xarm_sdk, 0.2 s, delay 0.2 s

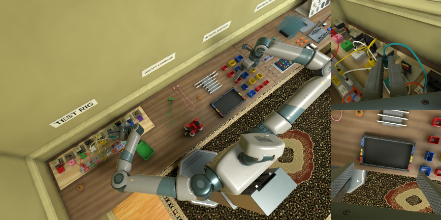R 439 -460 402, 0 0 -100, 0 -100 0, 128. L 715 503 129, 55 67 -50, 75 -65 -6, 11. Base. Camera 196 372 1353, 32 -24 -92, -59 -81 0
right.set_servo_cartesian([438.7, -459.7, 402.0, -180.0, 0.2, 0.1])
right.set_gripper_position(850)
left.set_servo_cartesian([715.4, 503.3, 128.7, -173.5, -60.0, 43.4])
left.set_gripper_position(70)
base.move(0.0, 0.0, 0.0)

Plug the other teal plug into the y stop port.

right.set_servo_cartesian([438.6, -459.3, 402.5, -180.0, 0.2, 0.1])
left.set_servo_cartesian([720.9, 502.4, 76.1, -178.7, -62.1, 48.5])
left.set_gripper_position(0)
